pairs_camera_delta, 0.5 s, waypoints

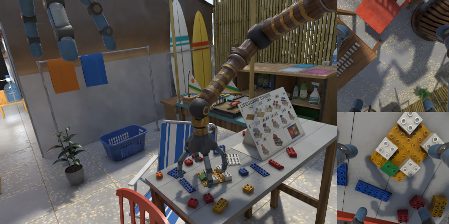R 148 252 988, 10 94 33, 15 31 -94, 168, tips 0 -94 179, 94 0 179, 0 93 179, -94 0 179. L -199 -104 382, 10 94 33, 77 -28 57, 195, tips 0 110 179, 110 0 179, 0 -110 179, -110 0 179. Base. Camera 642, -10 -94 -33

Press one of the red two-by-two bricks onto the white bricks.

R: position x=-25 y=+21 z=-53 rotation rx=+2.1 ry=+16.9 rz=+6.0 grip=-31 thumb thumb_x=+0 thumb_y=+13 thumb_z=+0 index index_x=-21 index_y=+0 index_z=+0 middle middle_x=+0 middle_y=-21 middle_z=+0 ring ring_x=+23 ring_y=+0 ring_z=+0 | L: position x=+0 y=+0 z=+0 rotation rx=+0.0 ry=+0.0 rz=+0.1 | base forward=+0 left=+0 turn_left=+0.0
